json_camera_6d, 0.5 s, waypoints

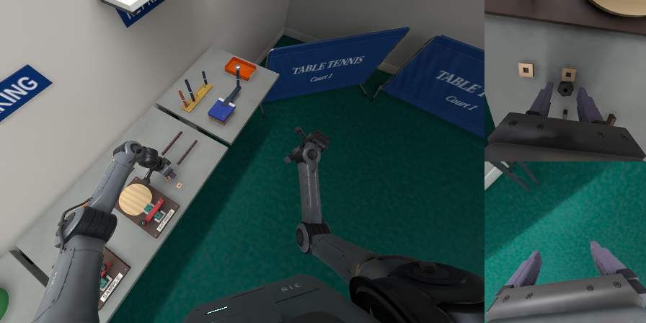R 269 -33 837, -13 23 97, 81 -53 23, 94. L -390 62 867, 0 37 93, -82 -53 21, 47. Base. Camera 863, 0 -36 -93
{"right": {"position": [0.269, -0.033, 0.837], "rotation": [-0.568, -0.815, 0.116, 0.813, -0.533, 0.233], "gripper": 0.094}, "left": {"position": [-0.390, 0.062, 0.867], "rotation": [-0.570, 0.765, -0.300, -0.822, -0.530, 0.210], "gripper": 0.047}, "base": [0.000, 0.000, 0.000]}

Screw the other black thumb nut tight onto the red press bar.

{"right": {"position": [0.269, -0.033, 0.837], "rotation": [-0.568, -0.815, 0.116, 0.813, -0.533, 0.233], "gripper": 0.094}, "left": {"position": [-0.390, 0.067, 0.879], "rotation": [-0.566, 0.767, -0.301, -0.824, -0.527, 0.208], "gripper": 0.047}, "base": [0.000, 0.000, 0.000]}
